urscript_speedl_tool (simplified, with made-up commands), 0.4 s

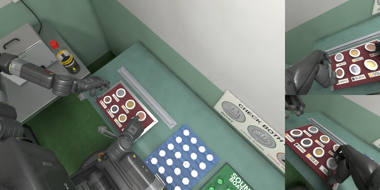R -140 887 209, -20 97 14, 58 0 82, 28, tips 16 17 107, 16 77 107, 6 43 73, -10 40 64, -22 39 59. L -268 828 370, 19 97 -16, -65 0 -76, 14, tips 17 -26 106, 17 -68 108, 6 -44 74, -10 -40 66, -22 -39 60. Base. Camera 911, -8 92 39, 100 9 0

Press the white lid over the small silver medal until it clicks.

right: speedl(in_tool([0.002, 0.000, -0.003, 0.00, 0.00, 0.00]), a=5)
right: rq_move(206)
right: set_thumb([0.000, 0.009, 0.001])
right: set_index([0.000, -0.016, 0.000])
right: set_middle([0.000, 0.000, 0.000])
right: set_ring([0.000, 0.000, 0.003])
right: set_little([0.000, 0.000, 0.000])
left: speedl(in_tool([0.000, 0.000, 0.000, 0.00, 0.00, 0.00]), a=5)
left: rq_move(215)
left: set_thumb([0.000, 0.000, 0.000])
left: set_index([0.000, 0.000, 0.000])
left: set_middle([0.000, 0.000, 0.000])
left: set_ring([0.000, 0.000, 0.000])
left: set_little([0.000, 0.000, 0.000])
set_base([0.000, 0.000, 0.000])
